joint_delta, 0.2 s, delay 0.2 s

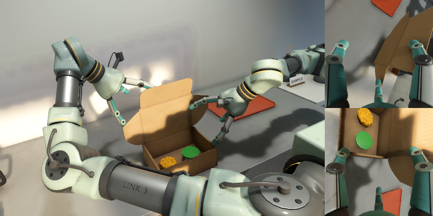R joints 92 26 -82 129 -145 89 -83, 462 37 119, 47 46 -75, 87 -38 32, 142, tips 0 -80 147, 72 38 147, -71 41 146. L joints 86 47 -46 76 -119 129 -127, 549 260 231, 9 -62 -78, -50 -71 50, 142, tips 0 81 147, 71 -41 147, -70 -42 147. Torso joints 267. Base. Camera -84 423 554, 81 -32 -48, -42 -90 -10

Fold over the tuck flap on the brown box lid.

R494495490497482508499500t500498500i500506500m500500500 L421508557638496471607500t500502499m499501500 T502 B500500500
